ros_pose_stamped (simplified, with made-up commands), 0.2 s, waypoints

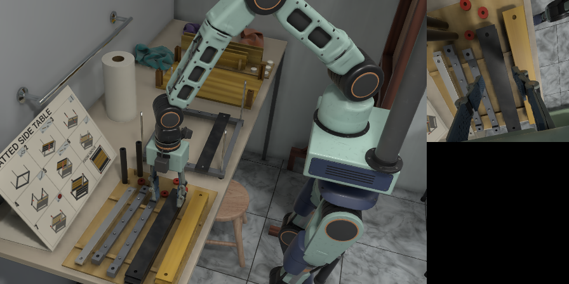R 438 234 115, -1 0 -100, -100 3 1, 58. Camera 135 1094 1049, 17 -76 -63, -96 -27 7
pose: {position: {x: 0.4385, y: 0.2335, z: 0.1154}, orientation: {x: 0.695, y: -0.719, z: -0.003, w: 0.001}}
gripper: {position: 0.0578}

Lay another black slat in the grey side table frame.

pose: {position: {x: 0.4418, y: 0.2797, z: 0.1040}, orientation: {x: 0.711, y: -0.704, z: 0.000, w: 0.004}}
